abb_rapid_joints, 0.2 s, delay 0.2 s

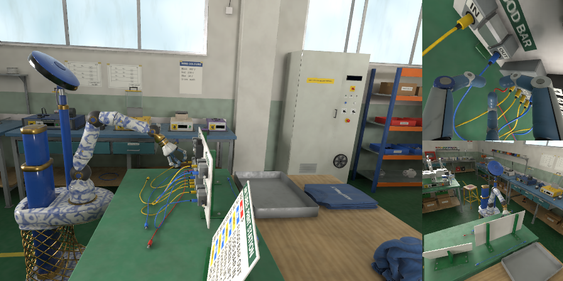R joints -5 12 -11 95 -3 32 67, 646 -65 137, 65 -13 -75, 21 -92 34, 27, tips 0 -21 133, 18 11 132, -19 10 133. Torso joints 352. Base. Camera 594 -1508 647, 15 96 -24, 99 -14 4
MoveAbsJ [-4.9,12.0,-11.1,94.9,-3.3,32.2,67.4], vmax, fine, tool0;
g_MoveTo 26.5;
Set_thumb [0.0,-21.4,132.8];
Set_index [18.0,11.0,132.5];
Set_middle [-18.6,10.5,132.8];
Set_torso [352.1];
Set_base [0.0,0.0,0.0];

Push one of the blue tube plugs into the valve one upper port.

MoveAbsJ [2.9,8.2,-14.6,101.3,1.2,30.7,60.8], vmax, fine, tool0;
g_MoveTo 27.0;
Set_thumb [0.0,-21.3,132.8];
Set_index [17.7,11.0,132.6];
Set_middle [-18.2,10.2,132.0];
Set_base [0.2,0.0,0.0];
